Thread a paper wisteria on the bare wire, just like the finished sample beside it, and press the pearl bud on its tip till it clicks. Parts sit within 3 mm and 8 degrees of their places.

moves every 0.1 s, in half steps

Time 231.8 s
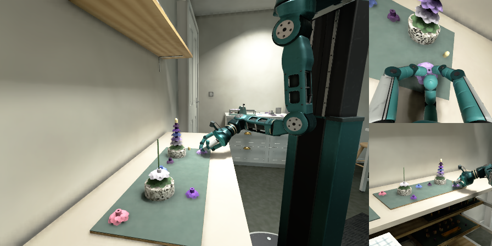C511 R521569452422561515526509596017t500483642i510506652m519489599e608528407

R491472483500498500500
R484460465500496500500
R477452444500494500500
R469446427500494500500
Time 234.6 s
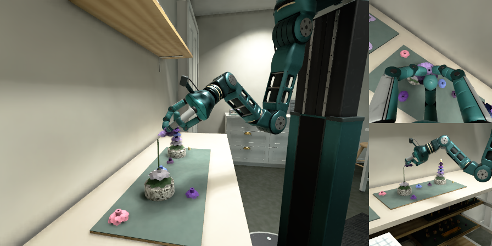C511 R485525371421561494500510600017t500483642i510506652m519489599e583527413

R457504475
R472504483
R486506492499500501500
R497512497
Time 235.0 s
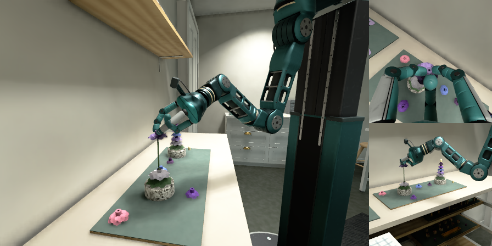C511 R479527368420559494500510599017t500483642i510506652m519489599e579526411

R500514500
R501510501
hold
hold
hold
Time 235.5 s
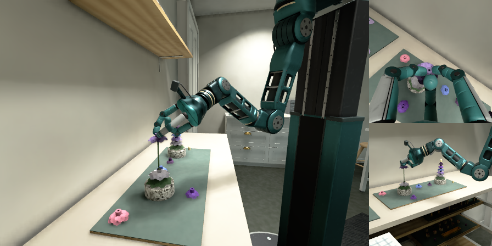C511 R479529368420559494500510599017t500483642i510506652m519489599e580527411

R500516500
R500536500
R500554500
R500560500
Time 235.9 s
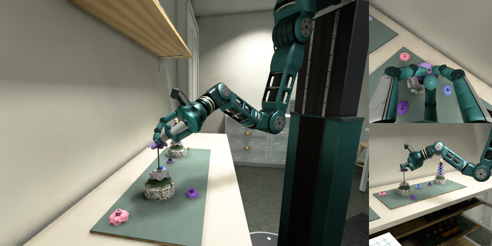C511 R479535368420559494500510599017t500483642i510506652m519489599e582527412

R500564500
R500562500
R501554501
R501538501
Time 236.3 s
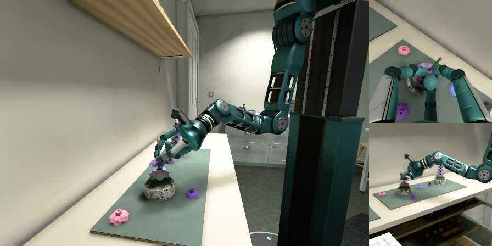C511 R479548368420559494500510599017t500483642i510506652m519489599e586528414

R500520500
hold
hold
hold
